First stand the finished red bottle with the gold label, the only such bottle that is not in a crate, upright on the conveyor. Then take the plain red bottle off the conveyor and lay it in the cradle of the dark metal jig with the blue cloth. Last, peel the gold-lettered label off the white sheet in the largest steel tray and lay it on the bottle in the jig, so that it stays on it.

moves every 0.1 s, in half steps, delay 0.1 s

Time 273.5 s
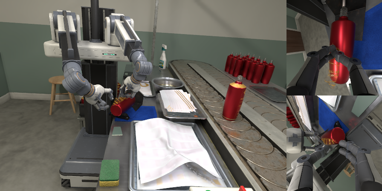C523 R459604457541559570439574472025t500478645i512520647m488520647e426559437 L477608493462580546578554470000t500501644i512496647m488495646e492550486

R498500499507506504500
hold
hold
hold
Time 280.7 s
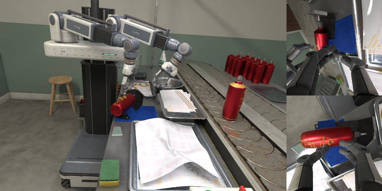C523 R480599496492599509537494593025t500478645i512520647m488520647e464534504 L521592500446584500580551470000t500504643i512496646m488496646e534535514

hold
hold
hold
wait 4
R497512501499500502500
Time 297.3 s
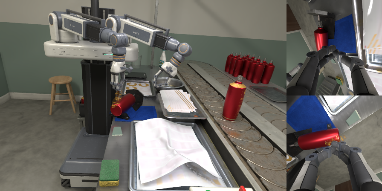C523 R470593476500600500447500415000t500496644i512501645m488500646e452528494 L521592500446584500580551470000t500504643i512496646m488496646e534535514

R508504524500514500500
R506502523500514500500
R505502521500512500500
hold
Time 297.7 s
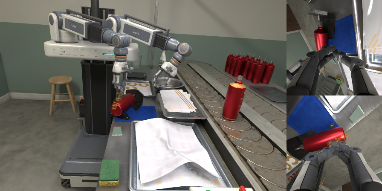C523 R472594481500600501440500420000t500496644i512501645m488500646e453529497 L521592500446584500580551470000t500504643i512496646m488496646e534535514

hold
hold
hold
R499498502
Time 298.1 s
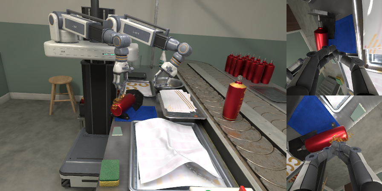C523 R472594482500600501438500422000t500496644i512501645m488500646e453529498 L521592500446584500580551470000t500504643i512496646m488496646e534535514

hold
hold
hold
hold
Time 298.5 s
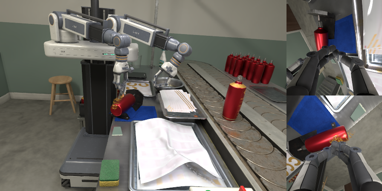C523 R472594482500600501438500422000t500496644i512501645m488500646e453529498 L521592500446584500580551470000t500504643i512496646m488496646e534535514

hold
hold
hold
hold
hold
hold
hold
hold
hold
hold
hold
hold
hold
hold
hold
hold
hold
hold
hold
hold
hold
Lt500499500
hold
hold
hold
hold
hold
hold
hold
hold
hold
hold
hold
hold
hold
hold
hold
hold
Lt500500501
Lt500500501
Lt500500499
Lt500500499
hold
hold
hold
hold
hold
hold
hold
hold
hold
hold
hold
hold
hold
hold
hold
hold
hold
hold
hold
hold
hold
hold
hold
Lt500499500
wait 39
Lt500500501
Lt500501500
Lt500500499
Lt500500499
hold
hold
Lt500499500m500501499
hold
hold
hold
hold
hold
hold
hold
hold
hold
hold
hold
hold
hold
hold
hold
hold
hold
hold
hold
hold
hold
hold
hold
hold
hold
hold
hold
hold
R499500502
R502506510503500499500t500513493i500492496m500490495
R506512519506500497500t500517490i500489494m500486492
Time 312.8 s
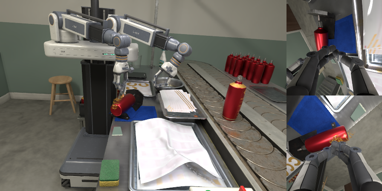C523 R473595483500600501438501422000t500497644i512501645m488500646e453530498 L521592500446584500580551470000t500504643i512496646m488496646e534535514

R506516523506500497500t500517490
R508516524506500497500i500489494
R507514526508500497500
R507514526508500497500
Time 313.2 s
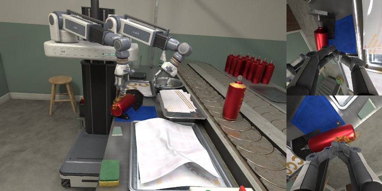C523 R474599488502600506438507422000t500498643i512500644m488499645e454533500 L521592500446584500580551470000t500504643i512496646m488496646e534535514

R507514526508500497500
R508514524509500496500
R509512525509500496500
R508510527508500497500t500508496i500496498m500495497
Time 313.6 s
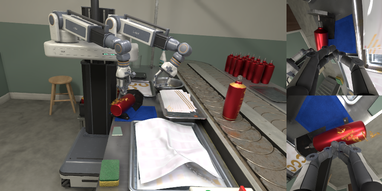C523 R476602493505599513438513423000t500498643i512500644m488499645e454536501 L521592500446584500580551470000t500504643i512496646m488496646e534535514

R508510527506500497500t500503498i500499500m500499499
R507508526506500497500t500499500i500503501m500502500
R508506524506500497500t500497500i500504501m500503500
R508504524506500497500t500498500i500503501
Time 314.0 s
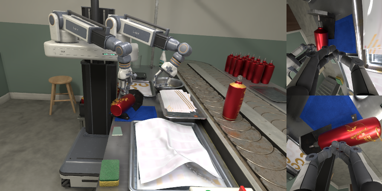C523 R479604499507598517438518423000t500496644i512502645m488502645e455538503 L521592500446584500580551470000t500504643i512496646m488496646e534535514

R508504524506500497500t500499500
R507504526505500498500
R506504523505500498500t500499500
R507502522505500498500
